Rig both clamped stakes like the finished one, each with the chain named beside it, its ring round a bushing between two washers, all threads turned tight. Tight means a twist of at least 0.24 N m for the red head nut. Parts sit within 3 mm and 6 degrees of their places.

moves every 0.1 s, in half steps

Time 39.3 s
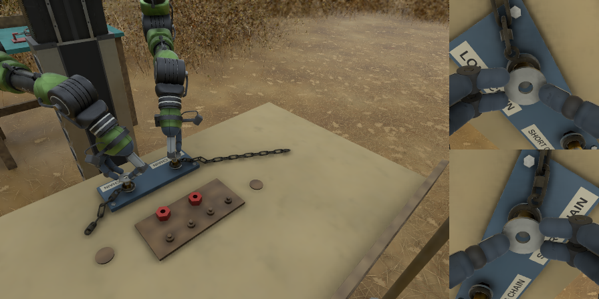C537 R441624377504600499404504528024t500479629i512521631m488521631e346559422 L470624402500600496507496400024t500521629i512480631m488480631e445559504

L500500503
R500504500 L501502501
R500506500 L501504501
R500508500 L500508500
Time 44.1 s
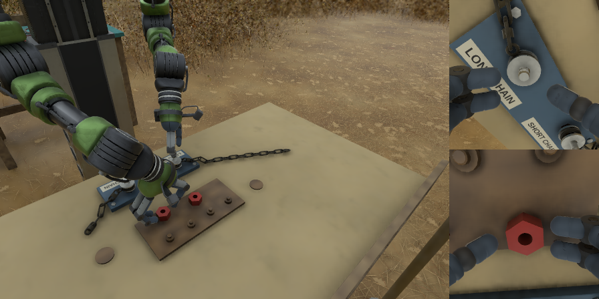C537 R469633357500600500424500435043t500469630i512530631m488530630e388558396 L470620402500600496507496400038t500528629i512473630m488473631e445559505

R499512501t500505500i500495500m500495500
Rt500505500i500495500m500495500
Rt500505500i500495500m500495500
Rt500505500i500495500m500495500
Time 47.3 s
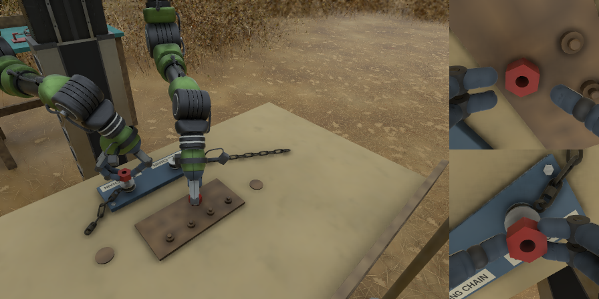C537 R442623377492600498402491482022t500481629i512519631m488520630e355561419 L487630369500600500509500400044t500531629i512470630m488470630e457560467

L499510501
L499520501
L499526501
L499524501t500496500i500504500m500504500
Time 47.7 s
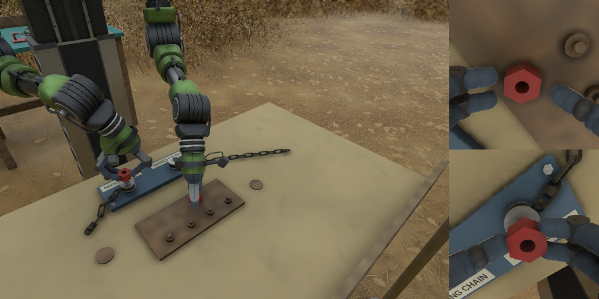C537 R442623377492600498402491482022t500481629i512519631m488520630e355561419 L487633369500600500509500400044t500531629i512470630m488470630e457560466

L499518501t500495500i500505500m500505500
L499512501t500495500i500505500
Lt500495500i500505500m500505500
Lt500495500i500505500m500505500
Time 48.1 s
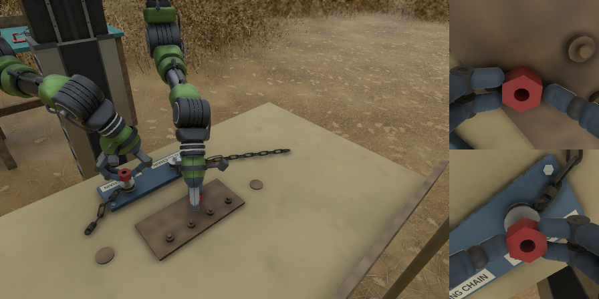C537 R442623377492600498402491482022t500481629i512519631m488520630e355561419 L487635369500600500509500400031t500524629i512476630m488476630e457560466

Lt500495500i500505500m500505500
Lt500495500i500505500m500505500
Lt500495500i500505500m500505500
Lt500499500i500500501m500501500
Lt500497498i500502499m500503499
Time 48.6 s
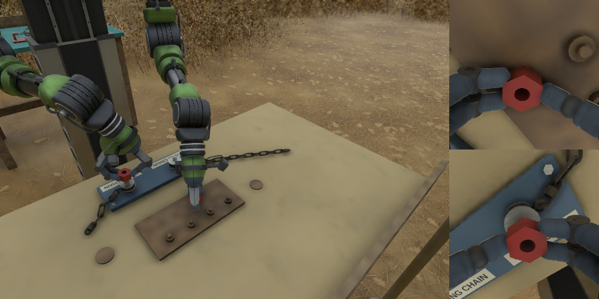C537 R442623377492600498402491482022t500481629i512519631m488520630e355561419 L487635369500600500509500400024t500521630i512480631m488479631e457560466

Lt500493495i500505497m500505497
Lt500489494i500508496m500508496
Lt500490495
L500488503m500508497
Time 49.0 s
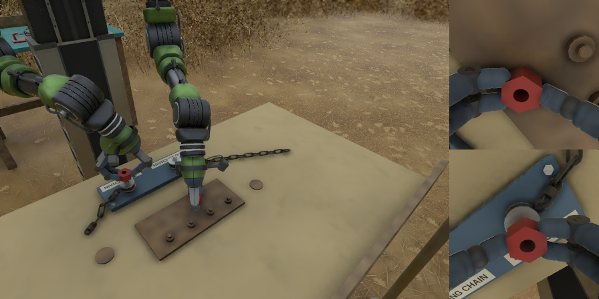C537 R442623377492600498402491482022t500481629i512519631m488520630e355561419 L487635369500600500509500400021t500519628i512481631m488480630e457560466

Rt500508497m500491495 L499478504i500508496
L497460509m500509496
L490448518501502499500
L478444540504512499500
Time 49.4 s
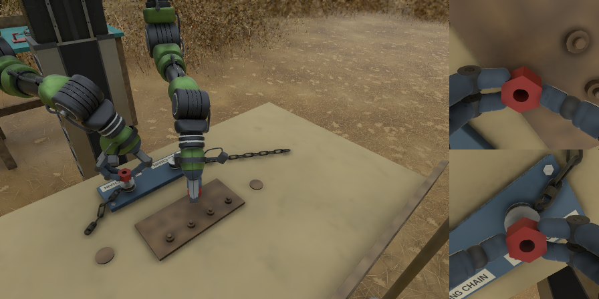C537 R442623377492600498402491482022t500480629i512519630m488520630e355561419 L487629370500600500509500400021t500518628i512480631m488480631e457560468

L464450565508524500500
L451458587511532500500
L446464598511536500500
L446470601511534500500
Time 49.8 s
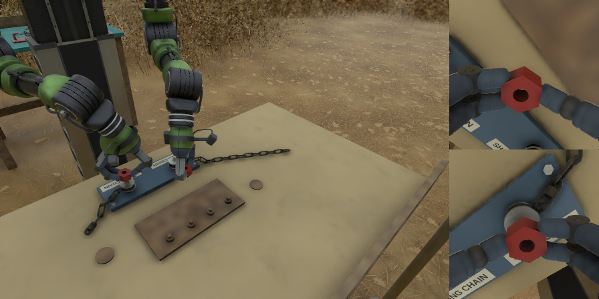C537 R442623377492600498402491482022t500480629i512519630m488520630e355561419 L479622384501600505491505401021t500518628i512480631m488480631e453562479

L447478597508530500500
L454488587
L460498575504510501500
L471510555
